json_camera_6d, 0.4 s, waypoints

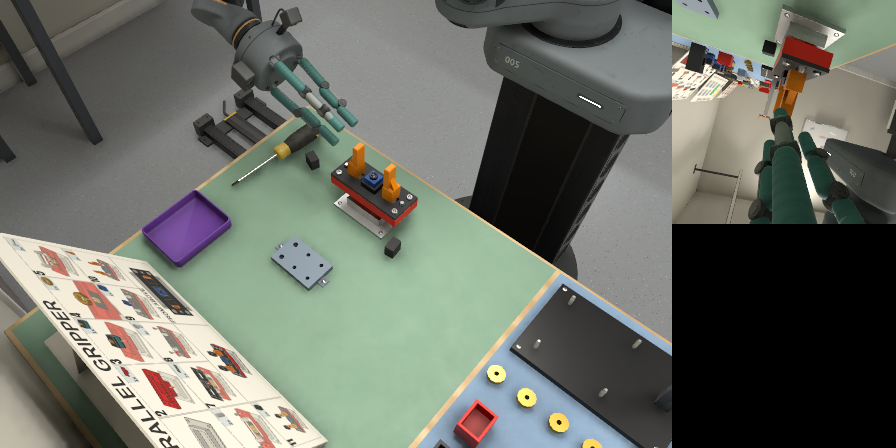R 4 -156 917, 68 71 -15, 18 4 98, 34. Base. Camera 809, -3 -57 -82
{"arm": {"position": [0.004, -0.156, 0.917], "rotation": [-0.708, 0.699, 0.103, 0.179, 0.037, 0.983], "gripper": 0.034}, "base": [0.000, 0.000, 0.000]}

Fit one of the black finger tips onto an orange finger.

{"arm": {"position": [-0.005, -0.152, 0.939], "rotation": [-0.717, 0.449, 0.533, 0.367, -0.407, 0.836], "gripper": 0.034}, "base": [0.000, 0.000, 0.000]}
